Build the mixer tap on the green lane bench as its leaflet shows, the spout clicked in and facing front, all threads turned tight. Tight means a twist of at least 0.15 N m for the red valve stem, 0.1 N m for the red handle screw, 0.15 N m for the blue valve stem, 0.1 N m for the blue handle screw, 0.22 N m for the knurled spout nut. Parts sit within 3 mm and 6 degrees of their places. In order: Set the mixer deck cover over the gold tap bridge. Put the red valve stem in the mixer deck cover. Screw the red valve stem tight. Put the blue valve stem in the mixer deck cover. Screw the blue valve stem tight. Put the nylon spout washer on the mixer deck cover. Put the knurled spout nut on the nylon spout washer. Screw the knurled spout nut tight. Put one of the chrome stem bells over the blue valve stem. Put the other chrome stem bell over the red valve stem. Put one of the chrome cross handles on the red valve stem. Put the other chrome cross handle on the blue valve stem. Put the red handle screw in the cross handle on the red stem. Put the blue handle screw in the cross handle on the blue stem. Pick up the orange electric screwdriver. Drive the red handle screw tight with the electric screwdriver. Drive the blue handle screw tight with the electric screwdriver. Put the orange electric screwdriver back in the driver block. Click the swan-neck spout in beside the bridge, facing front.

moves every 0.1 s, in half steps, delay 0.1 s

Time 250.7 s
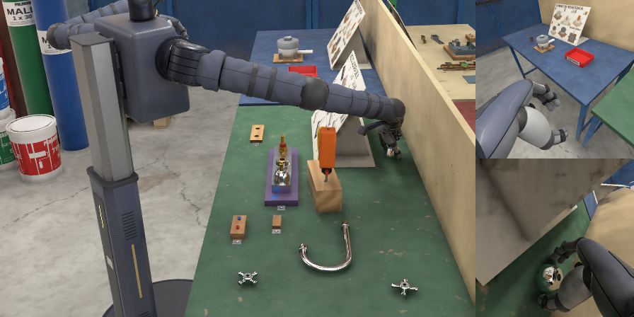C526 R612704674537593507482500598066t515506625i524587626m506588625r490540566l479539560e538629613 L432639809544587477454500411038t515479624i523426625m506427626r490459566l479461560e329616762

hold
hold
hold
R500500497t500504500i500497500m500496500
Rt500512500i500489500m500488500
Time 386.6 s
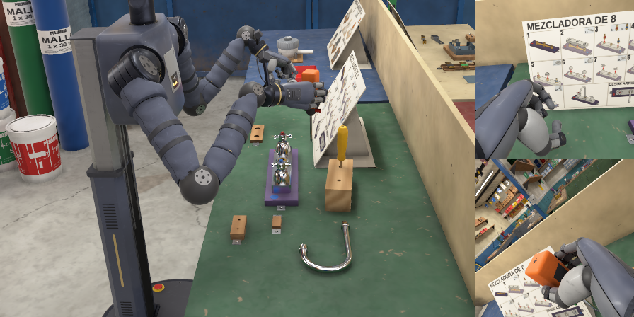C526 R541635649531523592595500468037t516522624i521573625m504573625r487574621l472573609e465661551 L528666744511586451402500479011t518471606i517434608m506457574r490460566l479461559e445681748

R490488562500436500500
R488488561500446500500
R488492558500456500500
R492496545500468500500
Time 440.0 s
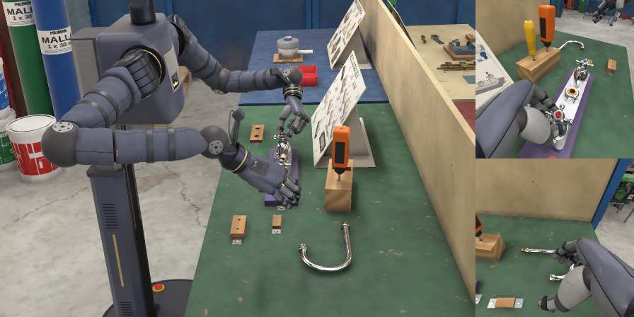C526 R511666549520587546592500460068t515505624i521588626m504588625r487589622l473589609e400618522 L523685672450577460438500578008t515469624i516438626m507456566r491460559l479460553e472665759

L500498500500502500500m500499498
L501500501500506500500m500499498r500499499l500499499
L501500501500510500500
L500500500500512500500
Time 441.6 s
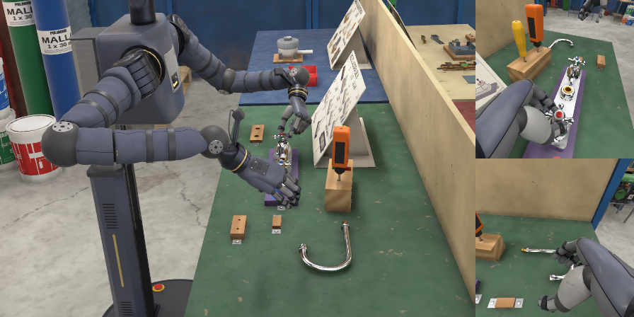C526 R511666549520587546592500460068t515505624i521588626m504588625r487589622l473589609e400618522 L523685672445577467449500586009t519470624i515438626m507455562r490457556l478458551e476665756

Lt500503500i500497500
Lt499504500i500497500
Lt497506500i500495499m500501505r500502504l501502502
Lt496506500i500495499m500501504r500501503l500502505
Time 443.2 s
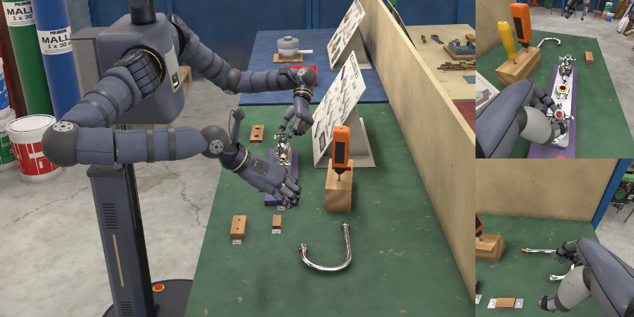C526 R511666549520587546592500460068t515505624i521588626m504588625r487589622l473589609e400618522 L523685672440577476463500593007t519468623i515436624m506457569r490460561l479460555e481664752

Lt496501500i500501500m500500497r500499497l500499498
Lt496503501i500499501m500499499r500499499
L494500500500494500500t496501501i500500501m500499501r500499501l500500501
L496500501500484500500t496503501i500499501m500500503r500500503l501501503
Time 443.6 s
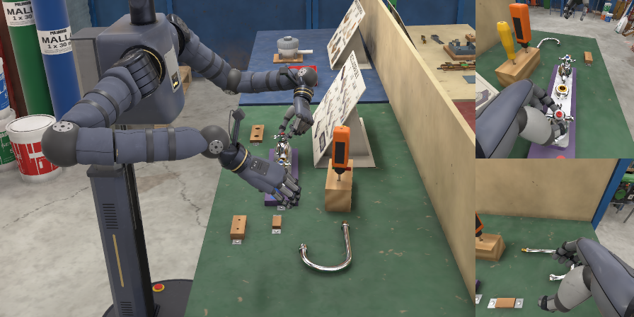C526 R511666549520587546592500460068t515505624i521588626m504588625r487589622l473589609e400618522 L523685672440576476463500593009t519470623i515434624m506457565r490459558l478459553e482664752

L496502501500480500500t496503500m500500504r500500503
L497502503500480500500t497503500i500499500m500500502l500500502
L499500504500478500500t498504500i500498500m500500502r500500502l500500502
L499500504500474500500t498507500i500495500m500500502r500500502
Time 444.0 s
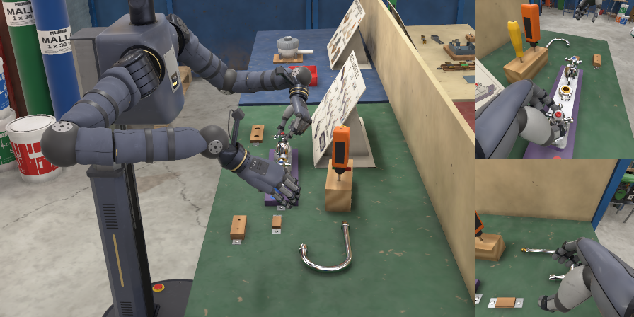C526 R511666549520587546592500460068t515505624i521588626m504588625r487589622l473589609e400618522 L523684672444577469451500587013t517472624i515433625m506456569r490459561l479460555e477664755

L497502506499472499500t498509500i500493500r500500502l500500502
L497498503499474499500i500494500m500500502r500500502l500500502
L499490501500484500500m500500502r500500502
L500480500500492500500m500500504
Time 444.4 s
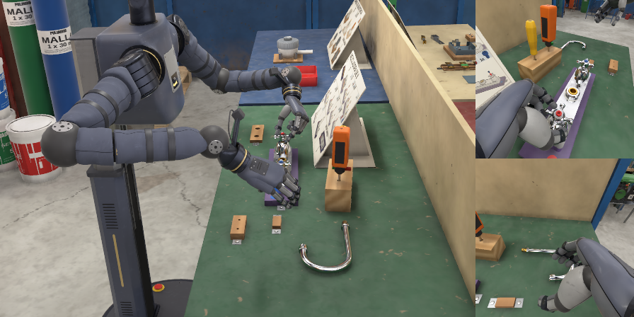C526 R511666549520587546592500460068t515505624i521588626m504588625r487589622l473589609e400618522 L523685673451577458435500576024t515480624i515426625m506457571r490459564l478460558e470665760

L500466500503492497500m500500503r500501501l500501501
L497452500507488496500r500501501
L497444500510480493500
L497442500514474488500
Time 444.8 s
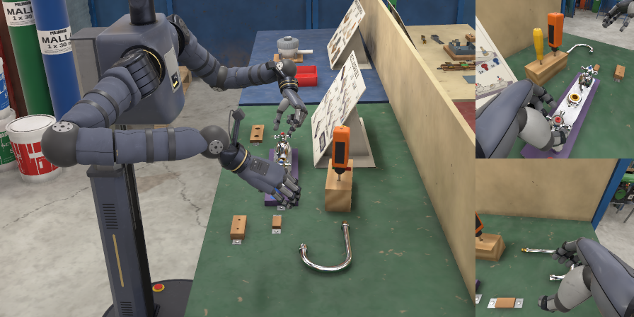C526 R511666549520587546592500460068t515505624i521588626m504588625r487589622l473589609e400618522 L523678672456579457429500571026t515482624i515425625m506457574r490460566l478461559e471663762

L496442499515470487500l501500500
L496444499515470490500
L496458499511478491500
L497474500507486496500
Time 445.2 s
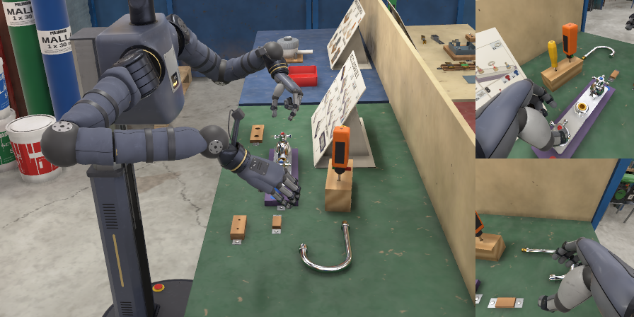C526 R511666549520587546592500460068t515505624i521588626m504588625r487589622l473589609e400618522 L523666672472586458416499554026t515482624i515425625m506457574r490460566l479461559e473658766

L499488501503492497500
L500494500
L500500500500500500500
hold
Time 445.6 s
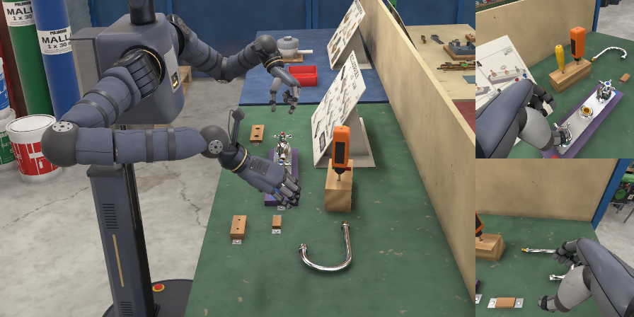C526 R511666549520587546592500460068t515505624i521588626m504588625r487589622l473589609e400618522 L522662673478588459412501548026t515482624i515425625m506457574r490460566l479461559e474657766

hold
hold
B500500498
B500500490
B500500479
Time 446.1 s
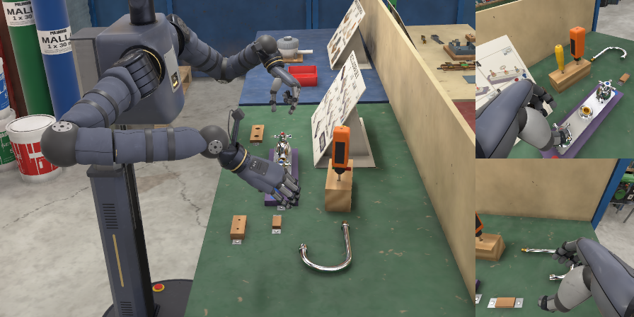C526 R511666549520587546591500460068t515505624i521588626m504588625r487589622l473589609e400618522 L523662672477588459413500549026t515482624i515425625m506457574r490460566l479461559e474657765

R499500499 L500498497 B500500468
R497500497 B500500459
R497500497 B500500449
B500500441
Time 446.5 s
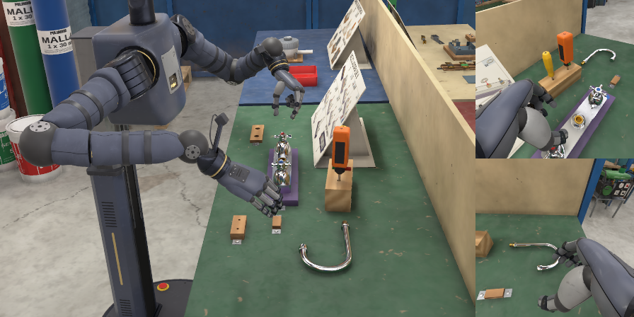C526 R499666539525587543587500450068t515505624i521588626m504588625r487589622l473589609e388618523 L524662661473588461418500557026t515482624i515425625m506457574r490460566l479461559e484657760

R499500499 B500500434
L499500499 B500500429
B500500424
R497500500 B500500421
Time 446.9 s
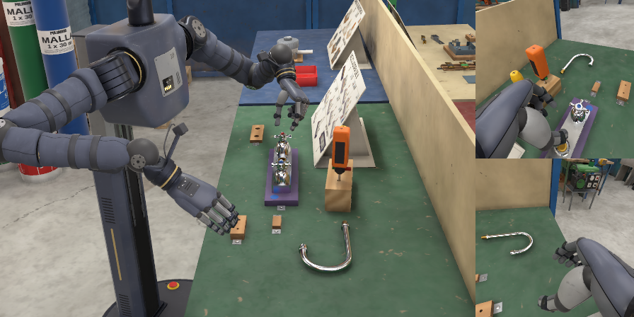C526 R473666524533587537575500434068t515505624i521588626m504588625r487589622l473589609e362618531 L522662638466588468431500573026t515482624i515425625m506457574r490460566l479461559e502657744

B500500420
L500500500 B500500420
B500500421
B500500424
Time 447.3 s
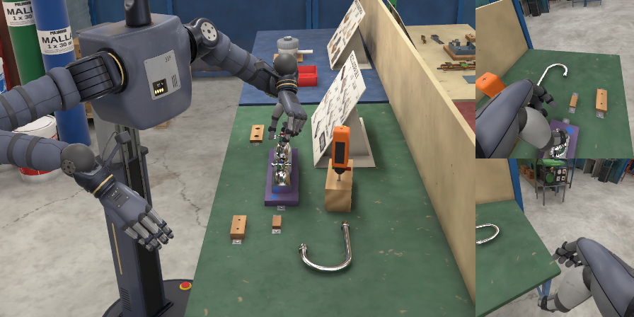C526 R439666513541587528557500418068t515505624i521588626m504588625r487589622l473589609e334618546 L514662612459588477450500587026t515482624i515425625m506457574r490460566l479461559e520657720

B500500429
B500500435
B500500442
R503498500 B500500450
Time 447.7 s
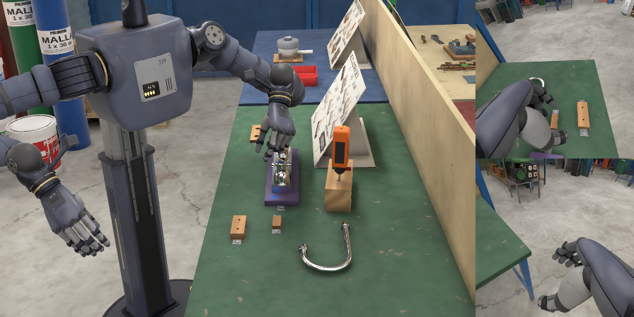C526 R409666511546587519539500408068t515505624i521588626m504588625r487589622l473589609e312618566 L502662592455588486470500595026t515482624i515425625m506457574r490460566l479461559e531657696

L501500501 B500500460
R503500500 B500500470
L503500503 B500500480
B500500491
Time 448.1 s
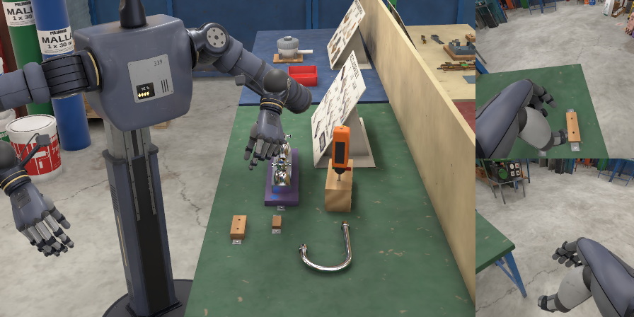C526 R393666512548587514529500404068t515505624i521588626m504588625r487589622l473589609e301618579 L495662583454588491480500598026t515482624i515425625m506457574r490460566l479461559e535657680

R504498501
hold
hold
hold
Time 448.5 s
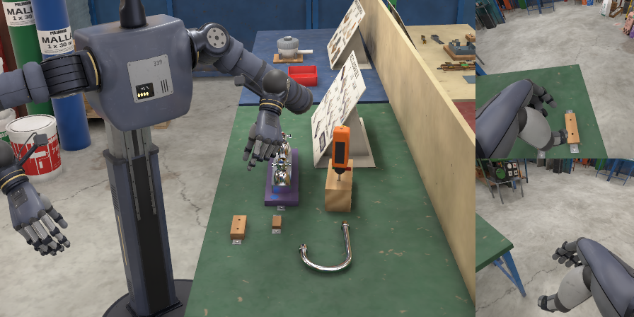C526 R392666512548587514528500404068t515505624i521588626m504588625r487589622l473589609e300617580 L494662582454588491481500598026t515482624i515425625m506457574r490460566l479461559e535657679

hold
Li500499500
Lt500505501i501493501m499499505r500501503l500500501
Lt500516502i501486502m498491529r500502518l501504509
Lt500525500i505476500m498464547r497482546l500495533
Lt501524498i504480499m498441542r496444552l496465547
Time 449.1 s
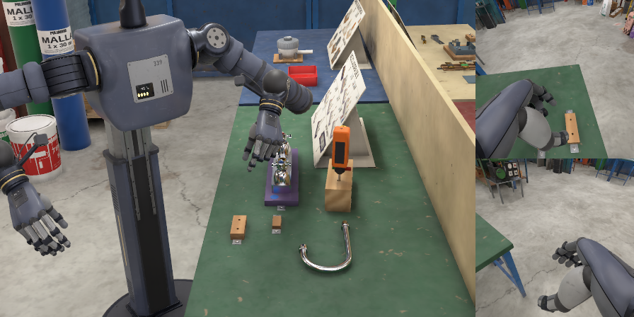C526 R392666512548587514528500404068t515505624i521588626m504588625r487589622l473589609e300617580 L494662582454588491481500598036t515488625i516417627m506456584r490462571l479462562e535657679

Li505485497m499446521r496438536l491436533
Lt500507498m501474503r500452509l494446511
Li501496499m500490499r501480498l497471496
Lr501491498l500489495
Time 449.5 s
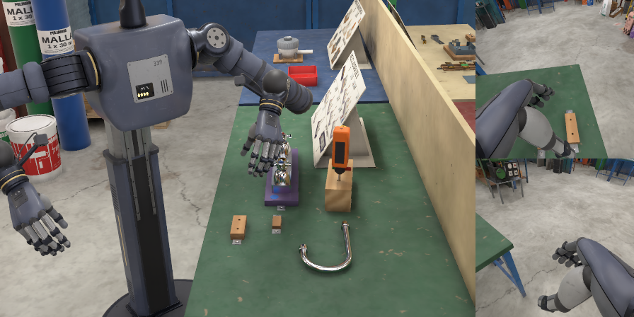C526 R392666512548587514528500404068t515505624i521588626m504588625r487589622l473589609e300617580 L494662582454588491481500598096t515511623i521395625m504397626r486402624l472408608e535657679

L504502499500498500500t500494501i500507501m500507500r500504499l500514503
L515506490500492497500t500489501i500515501m500512500r500511500l500509504
L531514480503482494500t500486501i500514501m500512500l500508503
L552526467506470489500t500487500i500511500m500512500r500511500l500507501
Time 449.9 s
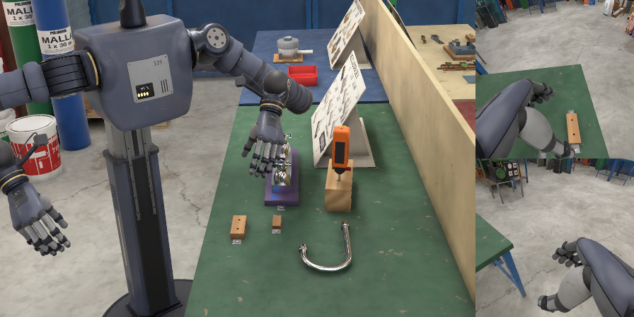C526 R392666512548587514528500404068t515505624i521588626m504588625r487589622l473589609e300617580 L496663581455589490478500598089t515506624i521403626m504402625r487401622l472411609e535657679

L570534454510456484500t500488500i500511500m500512500r500511500
L583540444511444480500t500487500i500511500m500512500r500511500l500505500
L588542438512438479500t500493500i500506500m500507500r500507500
L588542438517434480500t500492500m500502500r500507500l500502500
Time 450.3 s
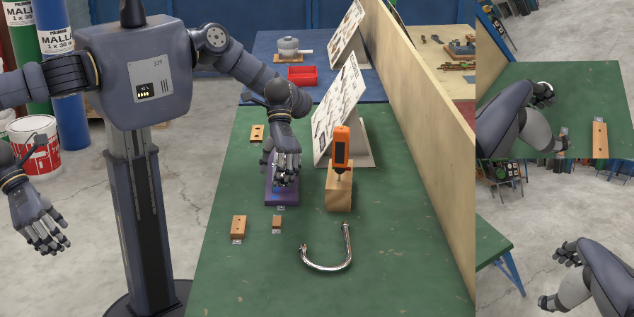C526 R392666512548587514528500404068t515505624i521588626m504588625r487589622l473589609e300617580 L510670572468594484450498587058t515490624i521418626m504417625r487415622l473418610e534659672

L588542438518434481500t500501500i500502500m500501500r500501500l500501500
L590542437520434483500t500497500i500504500m500504500r500505500l500503500
L588544438521436484500t500491499i500506499m500503499
L587542439521440487500t500499500i500502500m500501500r500502500l500501500
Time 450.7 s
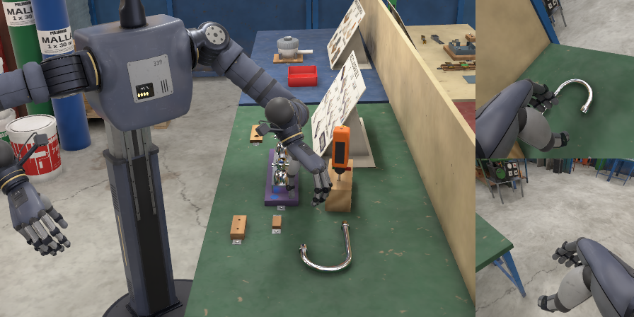C526 R392666512548587514528500404068t515505624i521588626m504588625r487589622l473589609e300617580 L530679558488598486416498553050t515486624i521422626m504421625r487420622l472419609e529660653

L580538444518450490500t500494500i500504500m500502500r500501500l500501500
L570532451513462493500t500502500i500499500m500501500
L556526462508472494500t500501500m500501500
L538518475506482497500
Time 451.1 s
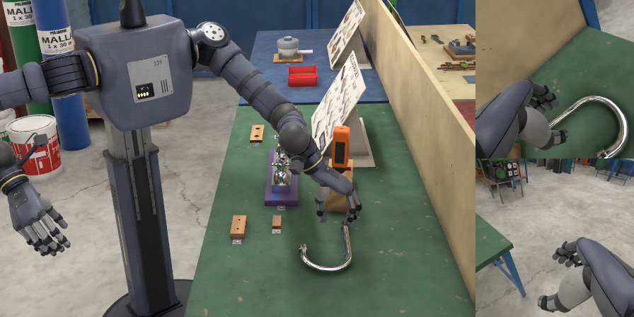C526 R392666512548587514528500404068t515505624i521588626m504588625r487589622l473589609e300617580 L547687547498600497402499519040t515480624i521426625m504424625r487423622l472421609e522655633

L522510486
L510504493501498499500
hold
hold
